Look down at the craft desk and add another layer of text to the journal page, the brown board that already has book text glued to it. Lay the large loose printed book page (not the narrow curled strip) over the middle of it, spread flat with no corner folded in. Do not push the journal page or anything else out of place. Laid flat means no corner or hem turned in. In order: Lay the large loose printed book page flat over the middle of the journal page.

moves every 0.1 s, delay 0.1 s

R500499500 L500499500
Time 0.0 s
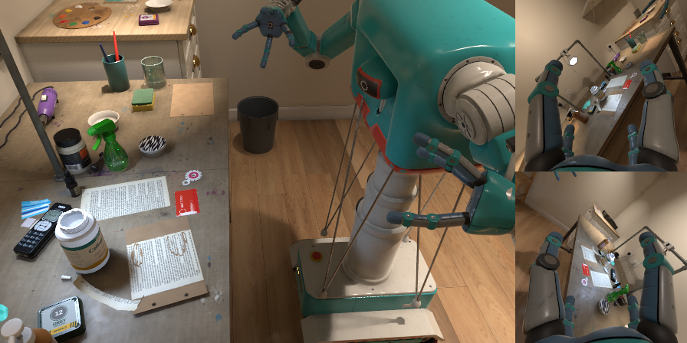C541 R503591484475514404403497525126t500427623i572500623m500572623r428500623e553637568 L553587346416507553553495585126t500573623i573500623m500427623r427500623e631642345

Li502500499r498500499
Li508500496r492500496
Li514500492r486500492
Li520500488r480500488
Li515500491r485500491
Li511500492r489500492
hold
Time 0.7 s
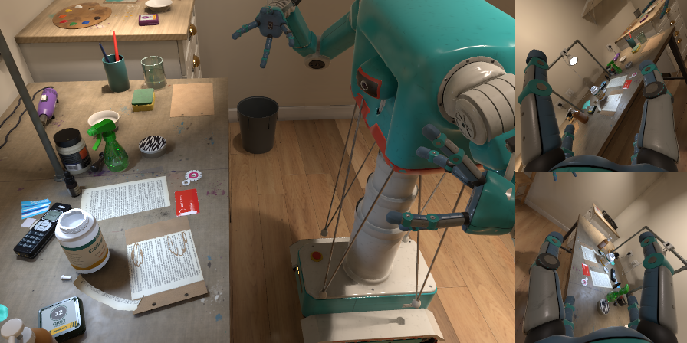C541 R503591484475514404403497525126t500427623i572500623m500572623r428500623e553637568 L553587346416507553553495585126t500573623i592500612m500427623r408500612e631641345

hold
L498499499
L484503495503496497500
L467507490507492493500
L456509490509490491500
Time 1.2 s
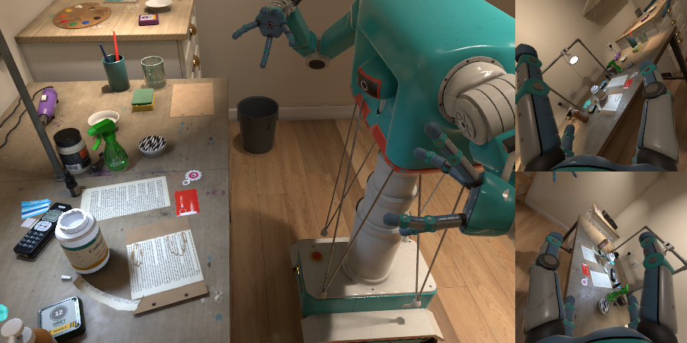C541 R503591484474514404403497525126t500427623i572500623m500572623r428500623e553637568 L549588344414508550549490586126t500573623i596500609m500427623r404500609e629641343

L452509493510488490500
L451510497511487489500
L452510502511487490500
L453510506511488490500
L454510511510488490500
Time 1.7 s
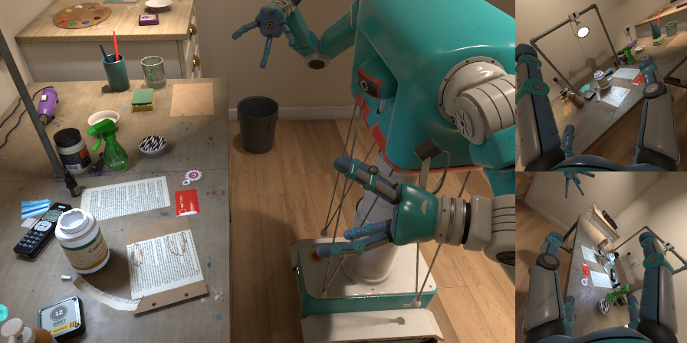C541 R503591484474514404403497525126t500427623i572500623m500572623r428500623e553637568 L523595342407517534526466590126t500573623i596500609m500427623r404500609e619637332

L455509515510487489500
L455509518511487489500
L457510521511487490500e443503495
L459510523511488490500e439504503
L460509526511488489500
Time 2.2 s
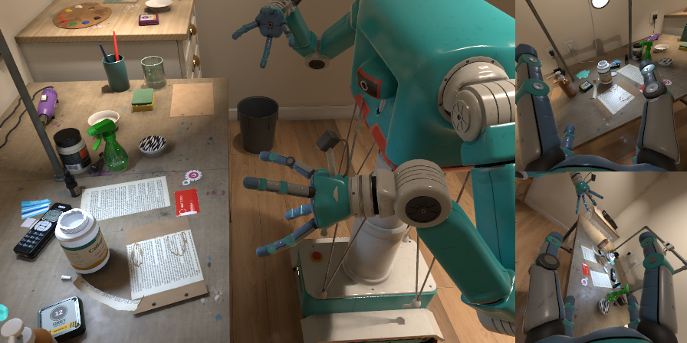C541 R503591484474514404403497525126t500427623i572500623m500572623r428500623e553637568 L499601351407531517498446584126t500573623i596500609m500427623r404500609e593637327

L461509529511488489500
R501499500 L462510531511488489500
L464510532510488490500
L466510533510488490500
L467510534511488489500e450494529
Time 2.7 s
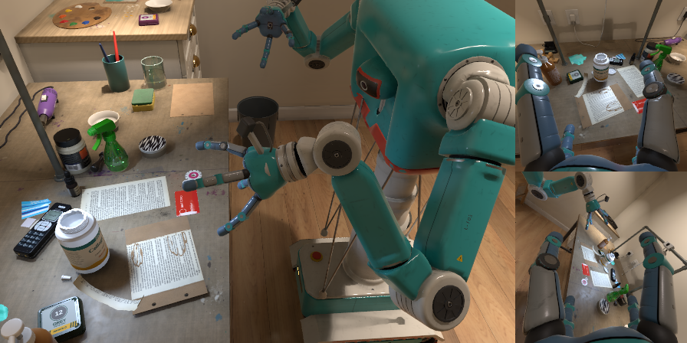C541 R503591484474514404403497525126t500427623i572500623m500572623r428500623e553637568 L478608367412547505469435569126t500573623i596500609m500427623r404500609e561636338

L468511535511488489500e455484519
L469511535511488489500e459475511
L471511534510488490500e462472509
L473510534511489490500e465472512
L474511533511488489500e468474517
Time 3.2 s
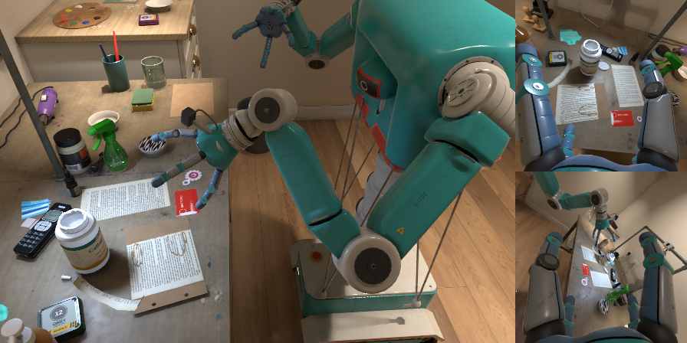C541 R503591484474514404403497525126t500427623i572500623m500572623r428500623e553637568 L461615385423564496442433546126t500573623i596500609m500427623r404500609e539624346

L475511532511488490500e470476521
L478512530511489490500e474478522
L479512529511489489500e476478522
L480511527511489490500e479477522
L482512525511488490500e481477522
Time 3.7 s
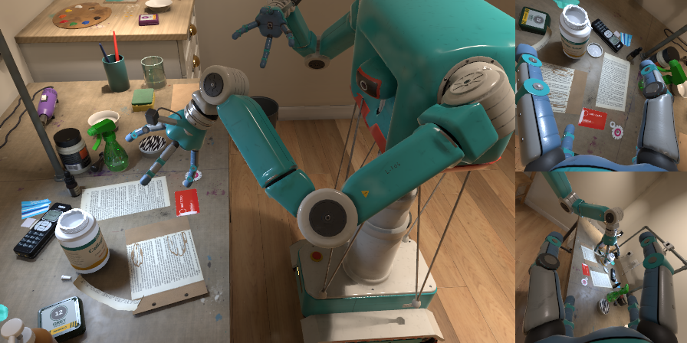C541 R503591484474514404403497525126t500427623i572500623m500572623r428500623e553637568 L449622401439579495422440518126t500573623i596500609m500427623r404500609e525611358

L484513521511488490500e484479520
L485513518511488489500e487484522
L486513515511488489500
L488513512510489490500
L491514508510489490500
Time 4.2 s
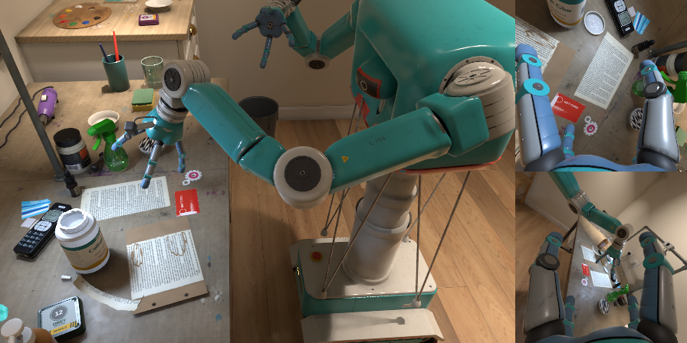C541 R503591484474514404403497525126t500427623i572500623m500572623r428500623e553637568 L441630411457590500411457488126t500573623i596500609m500427623r404500609e518603370

L493513504510489491500
L496508501507493494500
hold
hold
L501498500
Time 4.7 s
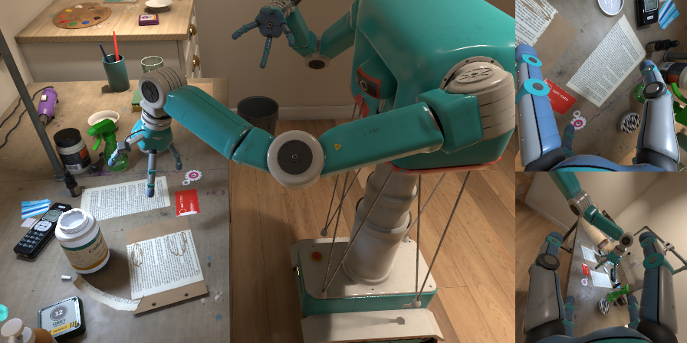C541 R503591484474514404403497525126t500427623i572500623m500572623r428500623e553637568 L438635413467594506409470472126t500573623i596500609m500427623r404500609e517602375

hold
hold
L501497500
hold
hold
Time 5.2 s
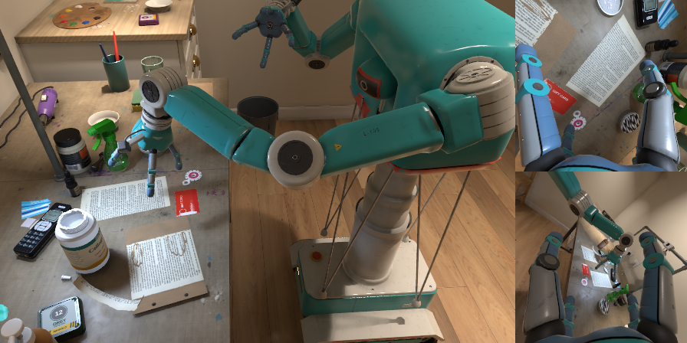C541 R503591484475514404403497525126t500427623i572500623m500572623r428500623e553637568 L438635413466594506409469473126t500573623i596500609m500427623r404500609e517602375

hold
hold
R501498500 L501497499
Re497502501 Le499502500
hold
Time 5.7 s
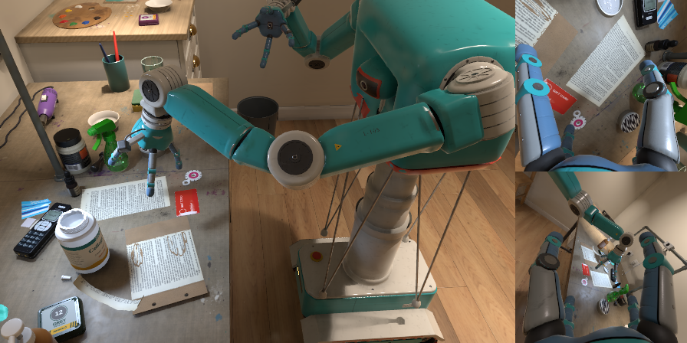C541 R503591484474514404403497525126t500427623i572500623m500572623r428500623e553637568 L438635413466594506409469472126t500573623i596500609m500427623r404500609e517602375

Re494503501 Le498504500
Re492504502 L500497501e497504500
Re490505502 Le497507499
Re489505502 Le497507499
Re489505501 Le497507499
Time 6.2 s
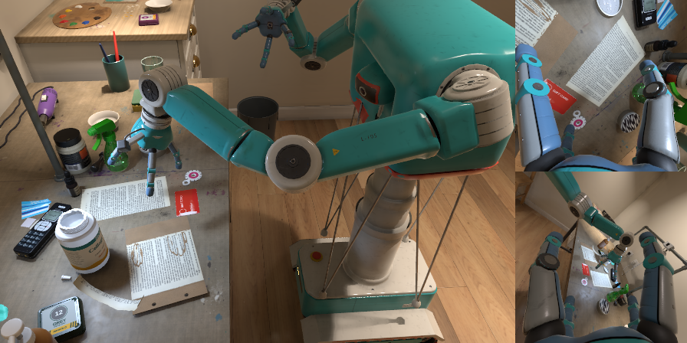C541 R503591484474514404403497526126t500427623i572500623m500572623r428500623e548639569 L438635413466594506409469472126t500573623i596500609m500427623r404500609e516605374

Re488505501 Le496508499
R501498500e486505502 L501498500e496509499
Re485505502 Le495510499
Re484505502 Le495510499
Re484505502 L501497500e495510500
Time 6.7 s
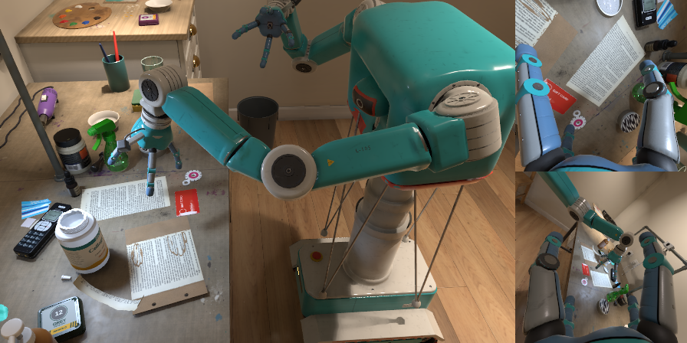C541 R503591484474514404403497526126t500427623i572500623m500572623r428500623e541642570 L438635413466594506409469473126t500573623i596500609m500427623r404500609e513610374

Re483505502 Le494511500
Re482504502 Le494511500
Re482504502 Le494511500
Re482504501 Le494511500
R501498500e482503501 Le494511500
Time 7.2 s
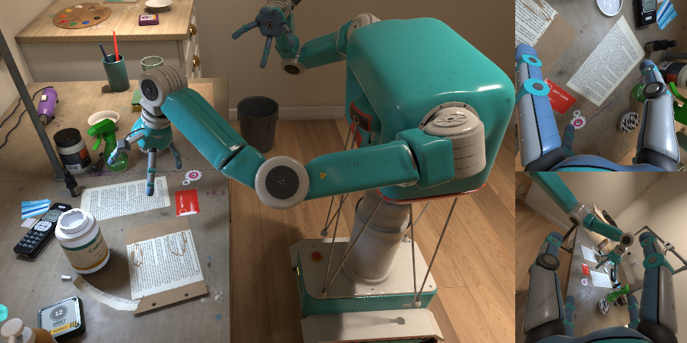C541 R503591484474514404403497526126t500427623i572500623m500572623r428500623e532644571 L438634413466594506409469473126t500573623i596500609m500427623r404500609e510616374

Re483502501 Le494510501
Re484502501 Le494510501
Re484502500 Le494510501
Re484502500 L501498500500499500500e494510501
Re485501500 Le493510502
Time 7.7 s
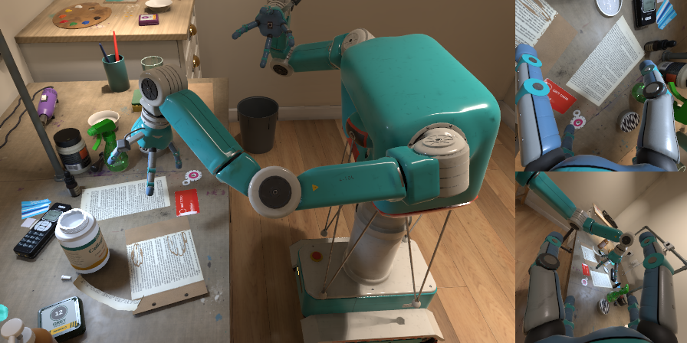C541 R503591484474514404403497526126t500427623i572500623m500572623r428500623e523645572 L438634413466594506409469473126t500573623i596500609m500427623r404500609e507621374

R500499500e485501500 Le494510502
Re486501500 Le493510502
Re486501499 Le493510502
Re486501499 Le494510502
Re487500499 Le494510502
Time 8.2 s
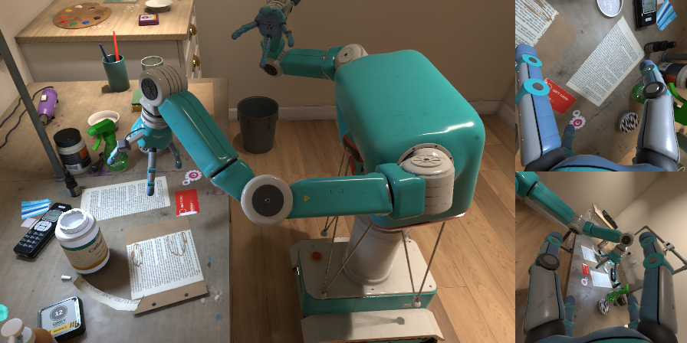C541 R503591484474514404403497526126t500427623i572500623m500572623r428500623e515646572 L438634413466594506409469472126t500573623i596500609m500427623r404500609e503627375

Re488500498 Le494509502
R501499500e488501498 Le494507501
Re489501498 Le495506499
Re490501498 L501499500e495504498
R501499500e491500497 L501499500e497502497
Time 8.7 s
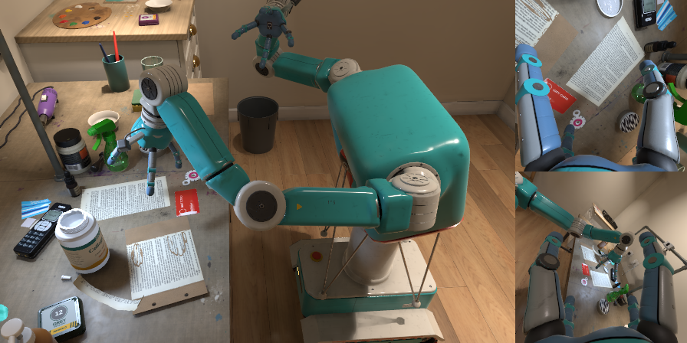C541 R503591484474514404403497526126t500427623i572500623m500572623r428500623e509646571 L438634413466594506409469472126t500573623i596500609m500427623r404500609e500630375

Re493501498 Le497501498
Re494501498 Le498502498
R500499500e495501498 Le498502498
Re496501498
Re497501498 L500500500e499502499
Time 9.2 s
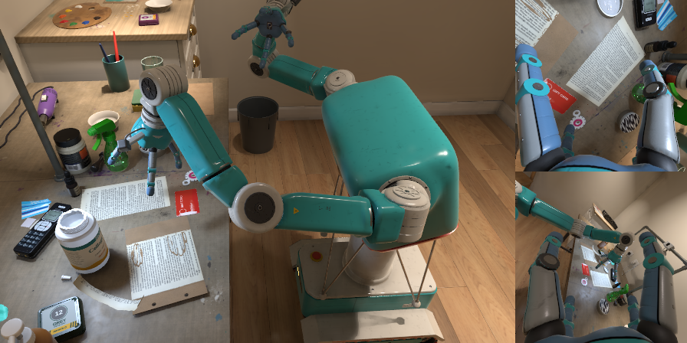C541 R503591484474514404403497526126t500427623i572500623m500572623r428500623e506646570 L438634413466594506409469472126t500573623i596500609m500427623r404500609e499630375

R501500500
Re497502499 Le500501499
hold
hold
R501498500
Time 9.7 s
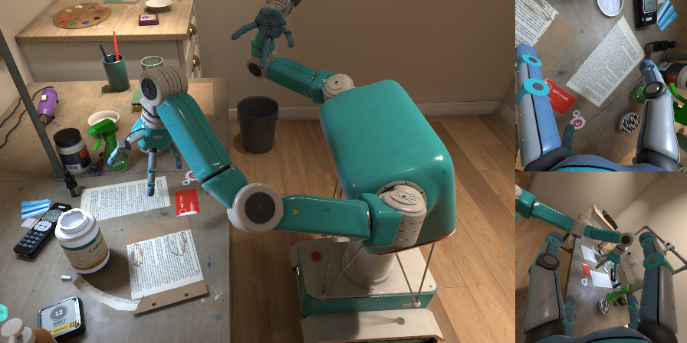C541 R503591484474514404403497526126t500427623i572500623m500572623r428500623e505646570 L438635413466594506409469472126t500573623i596500609m500427623r404500609e499630374

hold
hold
hold
hold
L501499500
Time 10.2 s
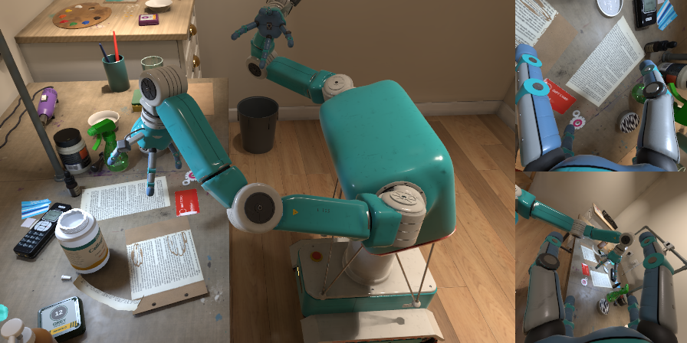C541 R503591484474514404403497526126t500427623i572500623m500572623r428500623e505646570 L438635413466594506409469472126t500573623i596500609m500427623r404500609e499630374

hold
hold
hold
L487505496500500501500e501498499
L472511491500500502500e501492501
